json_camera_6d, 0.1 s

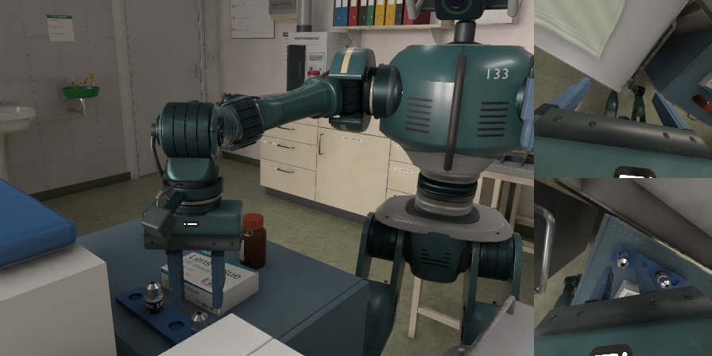R -85 147 549, -1 96 29, -100 -2 3, 37. L 340 -39 458, 0 96 29, -92 -12 36, 110. Base. Camera 381, 0 -96 -30
{"right": {"position": [-0.085, 0.147, 0.549], "rotation": [-0.035, 0.286, -0.958, -0.999, -0.015, 0.032], "gripper": 0.037}, "left": {"position": [0.340, -0.039, 0.458], "rotation": [-0.382, 0.271, -0.883, -0.924, -0.117, 0.364], "gripper": 0.110}, "base": [0.000, 0.000, 0.000]}

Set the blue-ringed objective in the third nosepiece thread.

{"right": {"position": [-0.085, 0.147, 0.549], "rotation": [-0.036, 0.285, -0.958, -0.999, -0.016, 0.033], "gripper": 0.037}, "left": {"position": [0.340, -0.039, 0.458], "rotation": [-0.382, 0.271, -0.883, -0.924, -0.117, 0.364], "gripper": 0.110}, "base": [0.000, 0.000, 0.000]}
